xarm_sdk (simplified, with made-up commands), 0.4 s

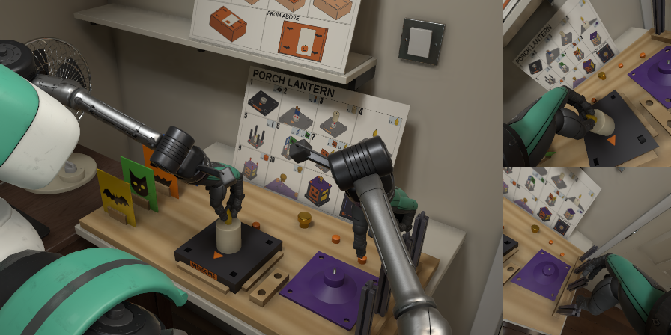R 491 -291 1045, -1 0 -100, 100 -6 -1, 40, tips 15 19 124, 24 74 125, 6 74 125, -10 40 66, -22 39 60. L 503 10 963, 6 0 -100, -100 2 -6, 4, tips 15 -38 123, 24 -56 125, 6 -57 125, -10 -42 57, -22 -42 52. Base. Camera -119 -508 1556, 69 51 -52, 59 -81 0
right.set_servo_cartesian([491.0, -291.3, 1045.5, -179.6, -0.2, 86.8])
right.set_gripper_position(350)
right.move_thumb(14.9, 19.3, 124.0)
right.move_index(24.0, 73.9, 125.2)
right.move_middle(6.1, 73.8, 124.9)
right.move_ring(-10.0, 40.3, 65.7)
right.move_little(-21.5, 38.7, 59.9)
left.set_servo_cartesian([502.7, 9.8, 963.4, -176.7, 0.0, -91.0])
left.set_gripper_position(32)
left.move_thumb(15.0, -37.7, 123.4)
left.move_index(23.9, -56.0, 125.1)
left.move_middle(6.0, -56.5, 125.4)
left.move_ring(-9.6, -42.1, 56.8)
left.move_little(-21.9, -41.6, 51.9)
base.move(0.0, 0.0, 0.0)

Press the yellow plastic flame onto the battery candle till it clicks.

right.set_servo_cartesian([492.6, -291.6, 1044.7, -179.5, -0.2, 86.8])
right.set_gripper_position(349)
right.move_thumb(15.0, 19.4, 124.0)
right.move_index(24.0, 73.7, 125.1)
right.move_middle(6.1, 73.9, 124.9)
right.move_ring(-10.1, 40.3, 65.6)
right.move_little(-21.3, 38.6, 59.9)
left.set_servo_cartesian([502.7, 9.6, 957.9, -177.4, 0.2, -91.0])
left.set_gripper_position(0)
left.move_thumb(17.0, -52.6, 118.4)
left.move_index(22.4, -47.5, 122.3)
left.move_middle(6.0, -47.5, 121.4)
left.move_ring(-10.7, -43.1, 56.0)
left.move_little(-21.8, -41.6, 51.0)
base.move(0.0, 0.1, 0.0)
